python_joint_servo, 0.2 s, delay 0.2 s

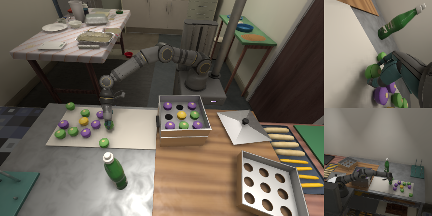R joints 71 61 16 52 25 51 -91, 406 -493 929, 2 -17 -98, 99 15 0, 27, tips 13 11 104, 13 65 105, 5 37 58. Torso joints 580. Base. Camera 864 -237 1554, -69 2 -73, -2 100 4
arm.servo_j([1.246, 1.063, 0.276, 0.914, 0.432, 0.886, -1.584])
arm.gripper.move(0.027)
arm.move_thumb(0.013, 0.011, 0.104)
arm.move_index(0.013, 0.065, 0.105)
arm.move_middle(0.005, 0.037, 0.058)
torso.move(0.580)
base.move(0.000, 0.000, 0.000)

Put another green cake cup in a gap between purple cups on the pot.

arm.servo_j([1.282, 0.831, 0.335, 1.073, 0.427, 1.039, -1.655])
arm.gripper.move(0.012)
arm.move_thumb(0.013, 0.018, 0.104)
arm.move_index(0.014, 0.057, 0.105)
arm.move_middle(0.005, 0.037, 0.055)
